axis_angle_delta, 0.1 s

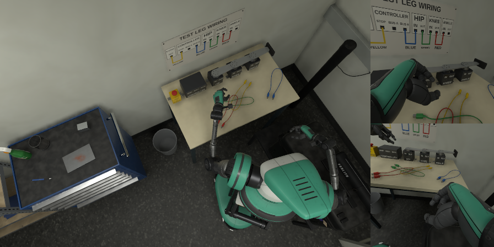R 416 -80 140, -15 50 -85, 87 48 13, 12, tips 15 27 125, 15 66 125, 6 44 74, -10 40 66, -22 39 60. L 531 398 199, 67 -38 -64, -67 -67 -31, 12, tips 15 -28 125, 15 -66 125, 6 -44 74, -10 -40 66, -22 -39 59. Base. Camera -176 346 1620, 28 16 -95, 34 -94 -6

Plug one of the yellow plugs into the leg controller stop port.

right position: 0.0 0.1 0.0; rotation: -1.00 -0.08 -0.01 0.1; gripper: 1.3; thumb: 0.0 0.0 0.0; index: 0.1 0.0 0.0; middle: 0.0 0.0 0.1; ring: 0.0 0.0 0.0; little: 0.0 0.0 0.0
left position: -0.1 0.1 0.0; rotation: -0.82 -0.54 -0.19 0.1; gripper: 1.2; thumb: 0.0 0.0 0.0; index: 0.1 0.0 0.0; middle: 0.0 0.0 0.1; ring: 0.0 0.0 0.0; little: 0.1 0.0 0.0
base: -0.2 0.3 5.4
